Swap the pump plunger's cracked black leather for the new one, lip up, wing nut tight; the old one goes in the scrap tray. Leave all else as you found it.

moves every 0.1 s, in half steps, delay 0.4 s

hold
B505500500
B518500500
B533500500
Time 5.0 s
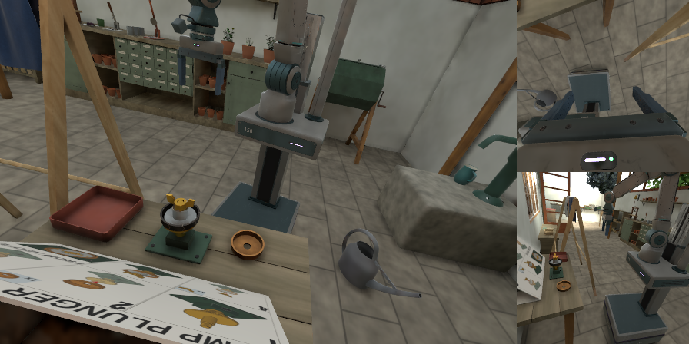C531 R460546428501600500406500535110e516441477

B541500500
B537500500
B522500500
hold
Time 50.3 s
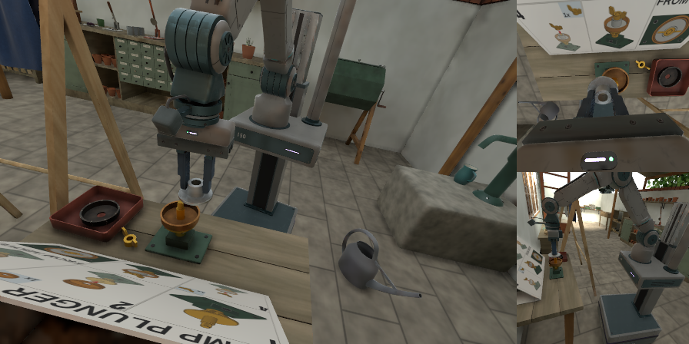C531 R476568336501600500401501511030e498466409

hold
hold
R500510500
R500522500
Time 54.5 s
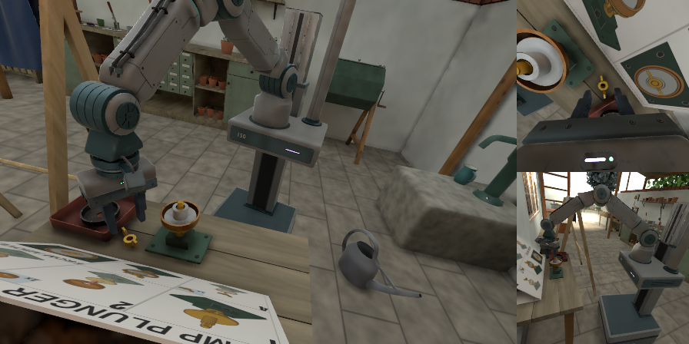C531 R446596334501600500434501425043e472489403

hold
R498510501
R500520500
R500532500
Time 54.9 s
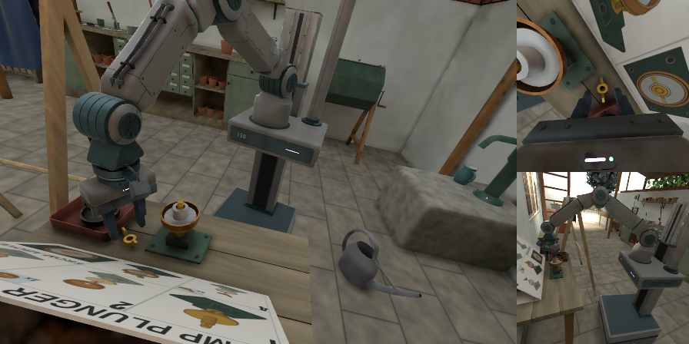C531 R446599334500600500438500421043e471491403

R500536500
R501532502
R500520500
R500508500
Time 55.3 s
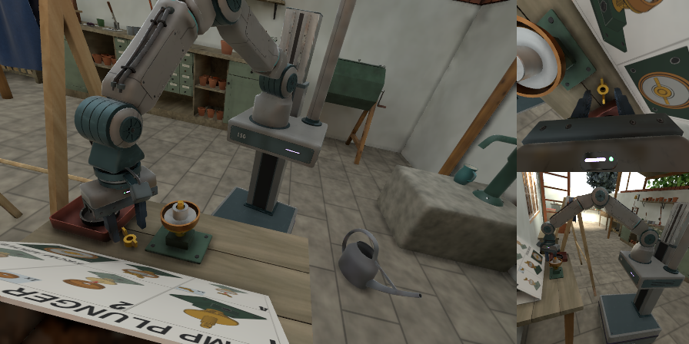C531 R446601335500600500438500421043e471492402

hold
hold
R500500500500500500460
R500500500500500500460
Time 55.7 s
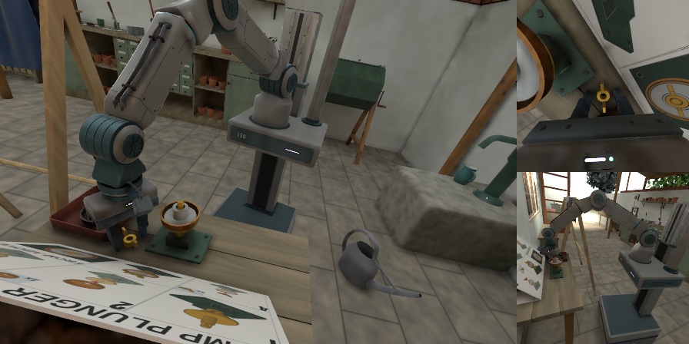C531 R446607335500600500438500421043e470496400

R500500500500500500460
hold
hold
hold
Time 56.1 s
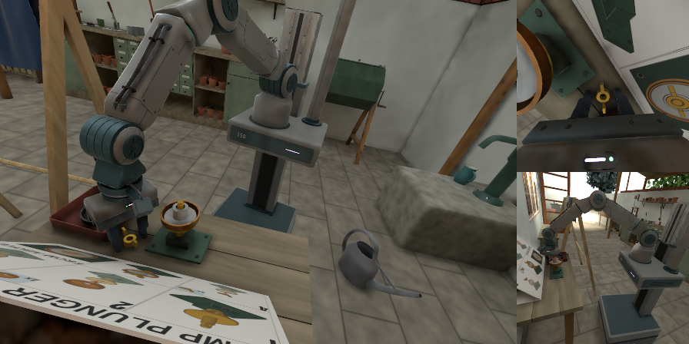C531 R446608335500600500438500421041e470496400

R500482500
R500464500
R500446500
R500438500500502500500
R501422502500510500500
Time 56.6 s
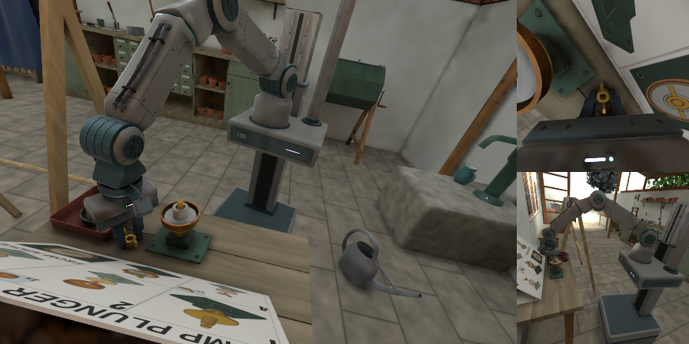C531 R446608335500600500438500421023e470496400

R505408502500518500500
R520400502500524500500
R543404504502528499500
R573424509502530499500
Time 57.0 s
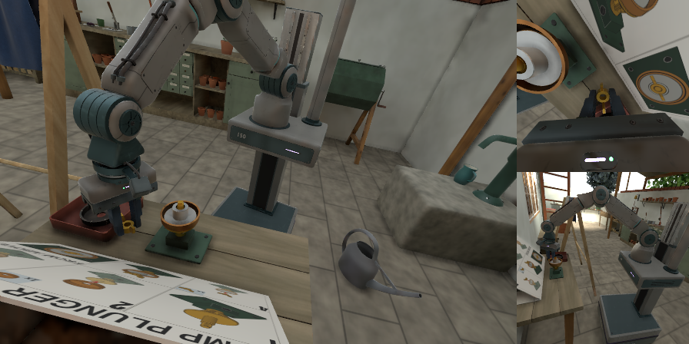C531 R446596335500600500437500422023e471490403

R591452513502528499500
R591484511502524499500
R577506508500520500500
R545520505500514500500
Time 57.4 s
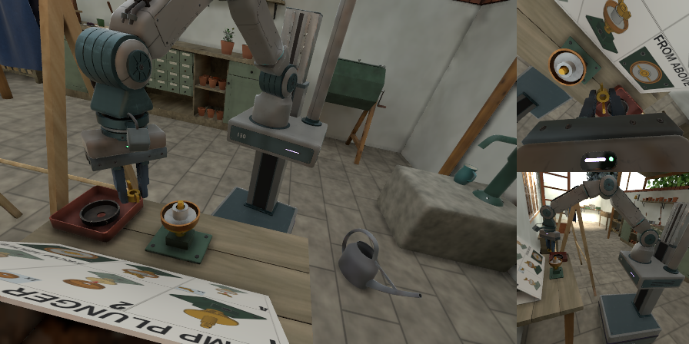C531 R452575335500600500423500436023e478477408

R519524503499508498500
hold
R500506500500502500500
hold
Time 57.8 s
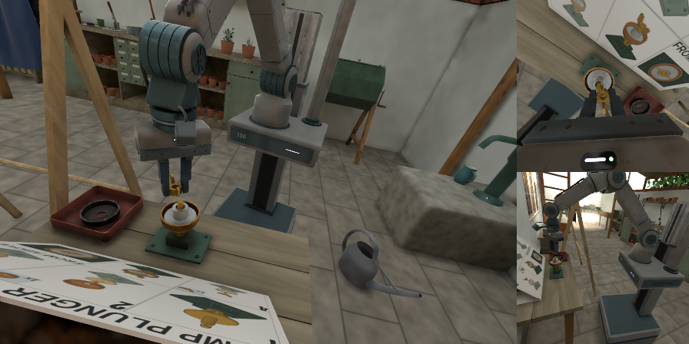C531 R470573337499600500414499450023e489469410

R500500500500500500500
R500500500
R500508500
R501516497
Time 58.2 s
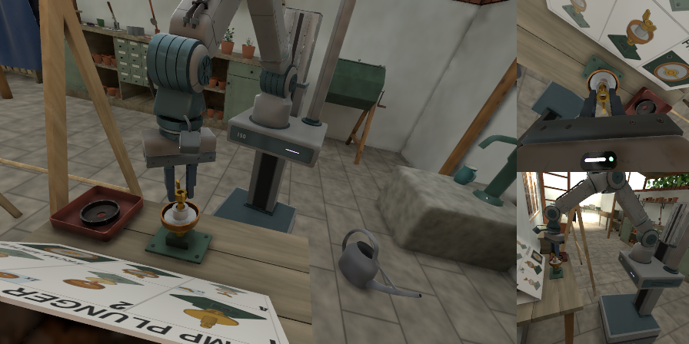C531 R471576338500600500412500452023e490469409

R499520498
R500516500500506500500
R501510502500534500500
R500504500500568500500
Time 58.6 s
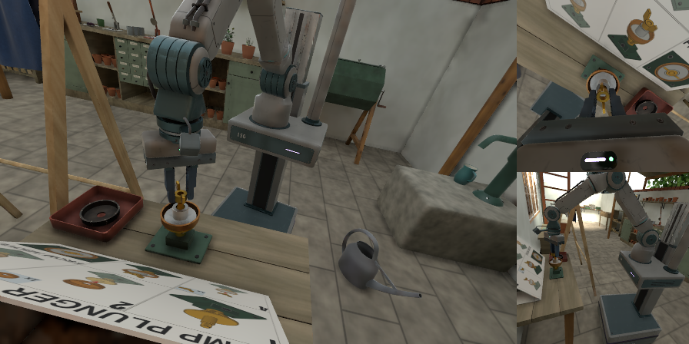C531 R471577338500600500412500452023e489470409

R500504500502592499500
R500506500501604497500
R500506500499610498500
R500506500500612500500
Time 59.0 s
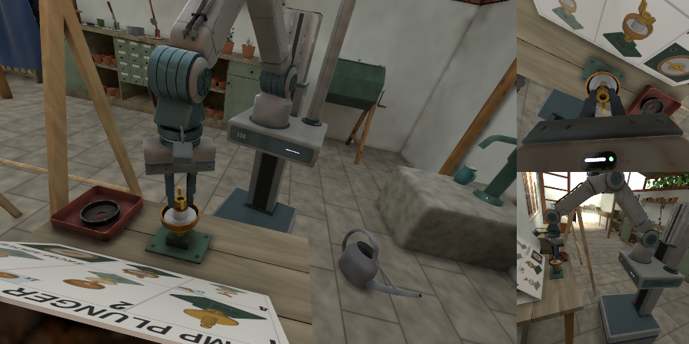C531 R471579337500600500405500468023e490471407

R500506500502612499500
R498506501501612497500
R498506501499612498500
R498506501500606500500
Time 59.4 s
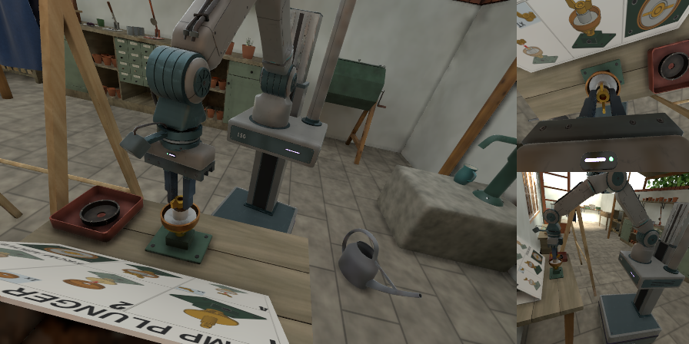C531 R471579337500600500409500543023e496471405

R500506500500580500500
R500506500500552500500
R500500500500526500500
R500496500500510500500
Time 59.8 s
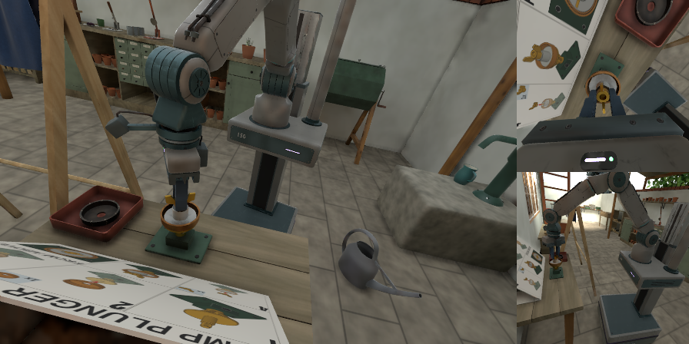C531 R471579337500600500469500595023e503471402

hold
hold
R500496500500500500527
hold
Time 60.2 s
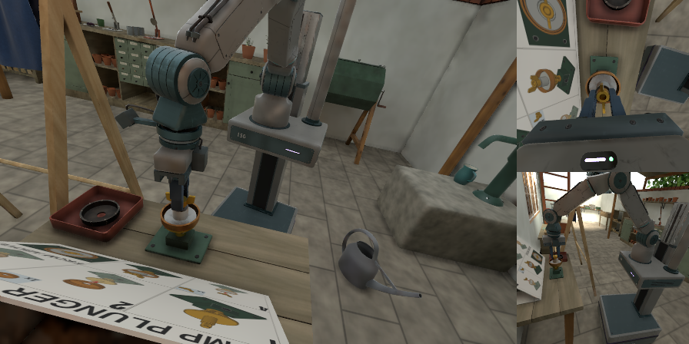C531 R471579338500600500502500600023e507472401

hold
hold
R499498503
R499492507
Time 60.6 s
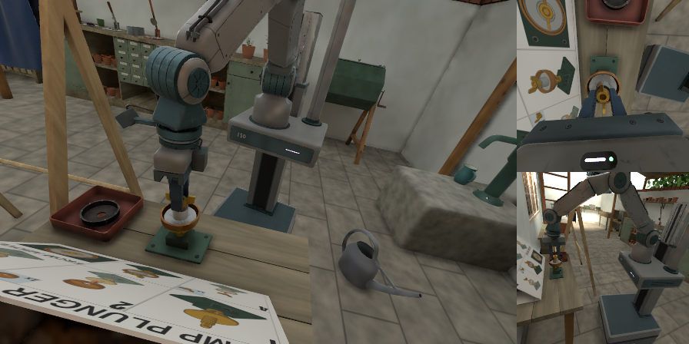C531 R471579337500600500502500600041e507472401

R494486511
R485488510500494500500
R473496509500490500500
R467500514500484500500
R467500520500480500500
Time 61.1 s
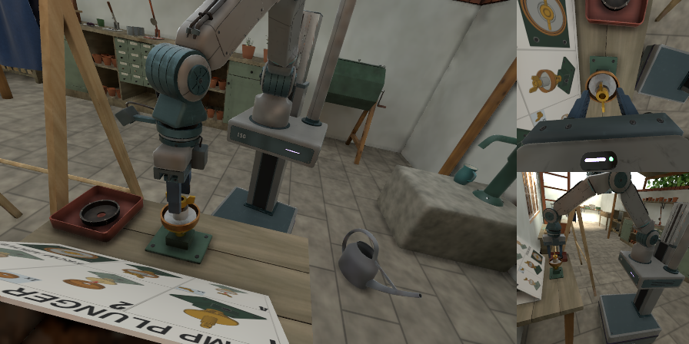C531 R470578338500600500502500600050e507471402

R475500529500480500500
R488500535500480500500
R504500535500480500500
R520500533500480500500
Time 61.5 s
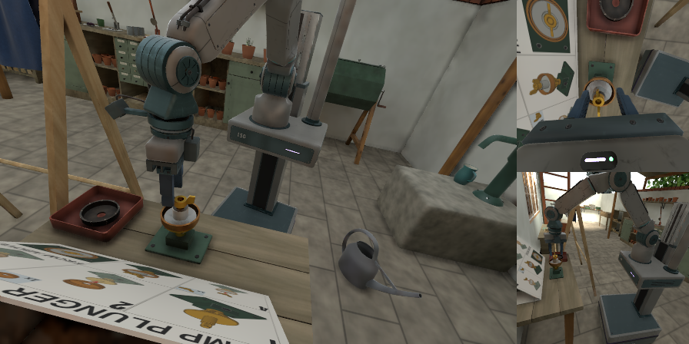C531 R466577340500600500495500600050e504470403

R532500526502480499500
R538500515502480499500
R542500502500478500500
R539500491500478500500
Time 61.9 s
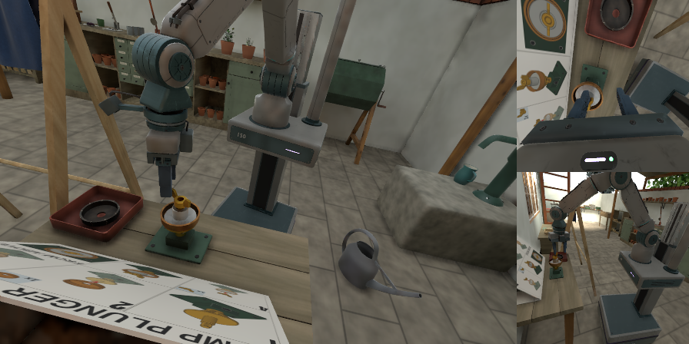C531 R463577347500600499480501598050e502467407

R530500477500480500500
R517500467500480500500
R506500461500478500500
R493500457500478500500
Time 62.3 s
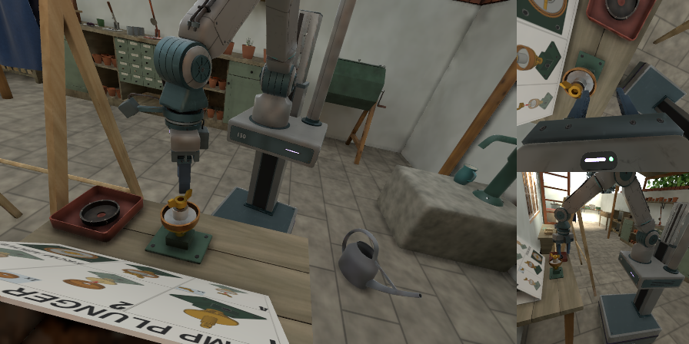C531 R470577350500600500465500594050e504463410

R475502459500480500500
R462502464500480500500
R455502473498480501500
R450500484498480501500
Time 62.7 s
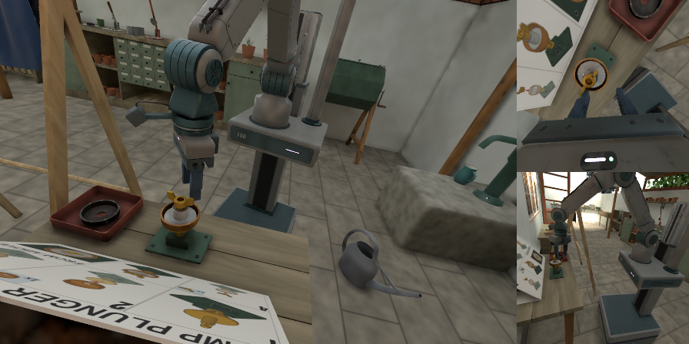C531 R474577345500600500451500587050e505466408

R454500497498480501500
R462500513500480500500
R472500527500480500500
R481500534500480500500
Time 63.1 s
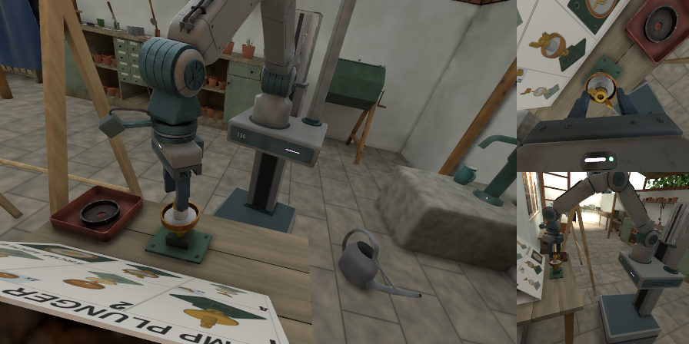C531 R468577337500600501438499579050e500471404

R496500538500480500500
R511500539500480500500
R525500535500480500500
R533500528500480500500
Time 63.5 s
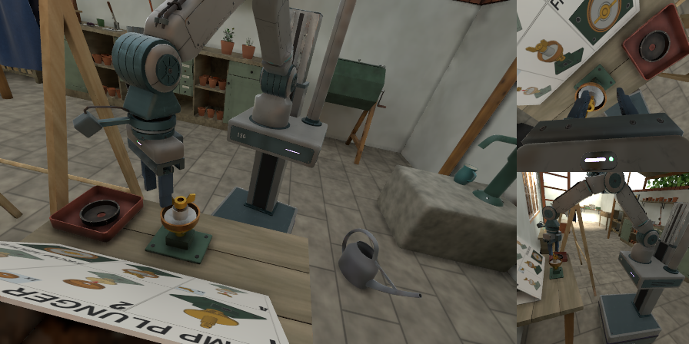C531 R460577339500600500427500568051e494472405

R536500514500478500500
R537500496500478500500
R535500479502480499500
R529500471502480499500
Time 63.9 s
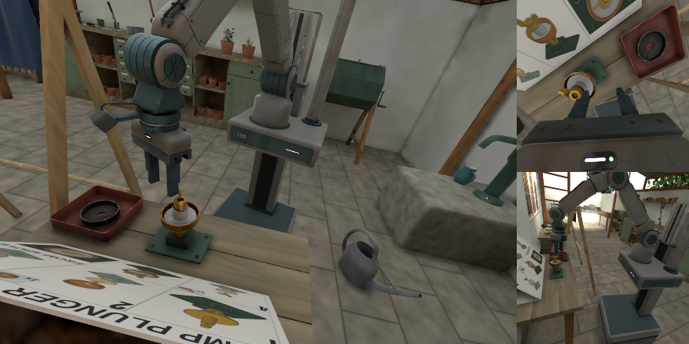C531 R461577346500600500418500557050e494467410

R517500461500480500500
R502500452500478500500
R490500448500478500500
R480500450498480501500
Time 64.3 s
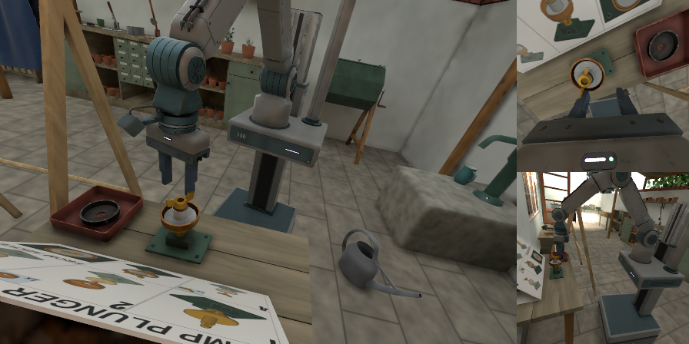C531 R468577346500600500410500543050e496466410

R470500463497482499500
R464500476500480500500
R459502491500480500500
R462502502500480500500
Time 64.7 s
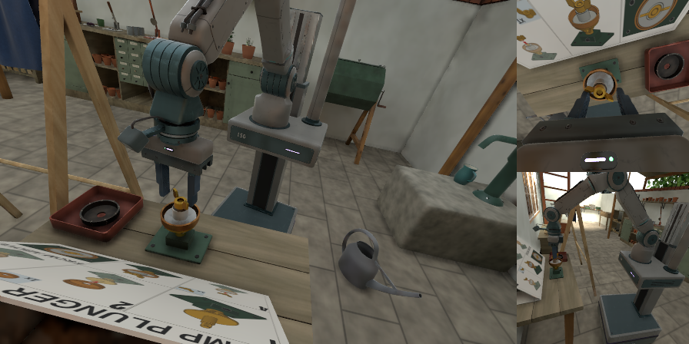C531 R469577337500600501404500528050e495471405

R469500519498480501500
R478500531498480501500
R488500539500480500500
R498500542500480500500
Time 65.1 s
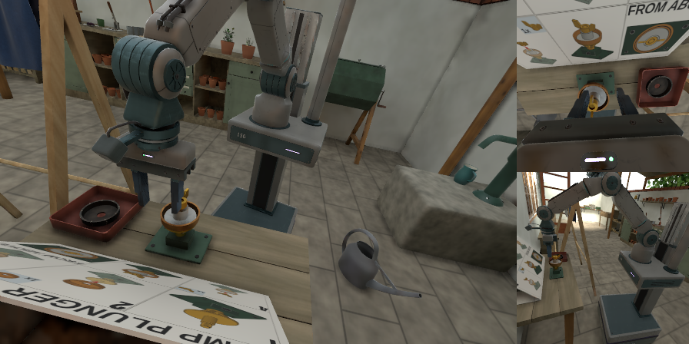C531 R463577331500600500401500513051e490476403

R511500539501478502500
R524500531501478502500
R533500517500480500500
R538500504500480500500
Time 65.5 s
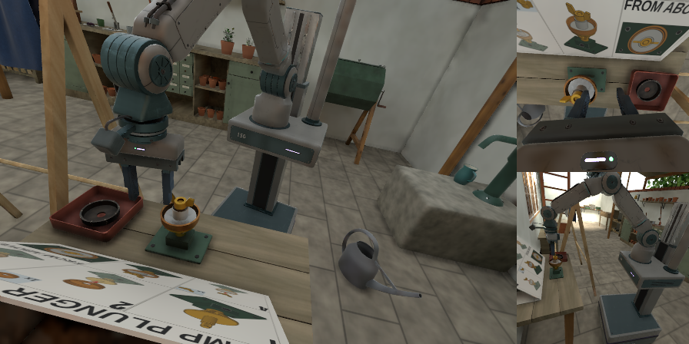C531 R458578337500600500400500499050e487474406

R541500490502480499500
R540500475502480499500
R532500461499478498500
R524500452499478498500
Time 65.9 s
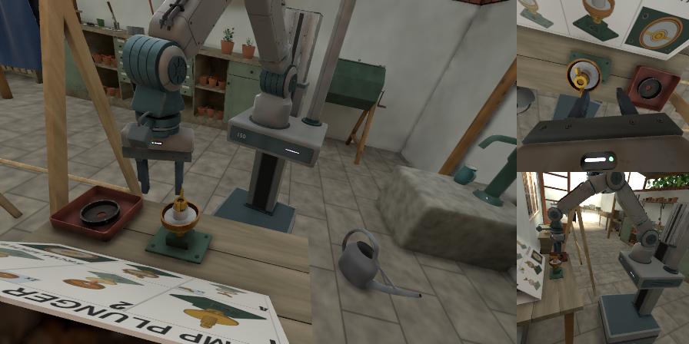C531 R461578343499600500401499483050e488469411

R511500448500480500500
R499500451500480500500
R484500461500480500500
R472500473498480501500
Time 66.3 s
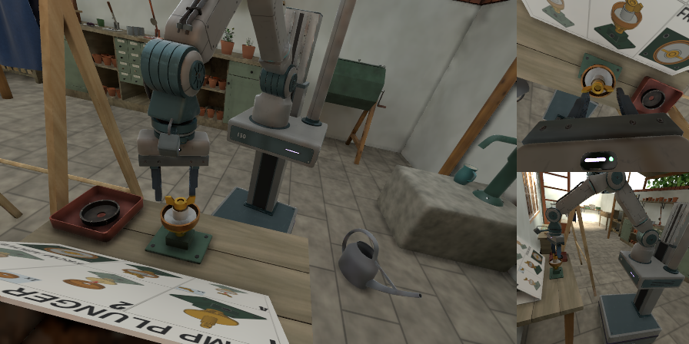C531 R469578339500600500405500468050e490470408

R466500486498480501500
R462500498500480500500
R464502512500480500500
R467502526498480501500
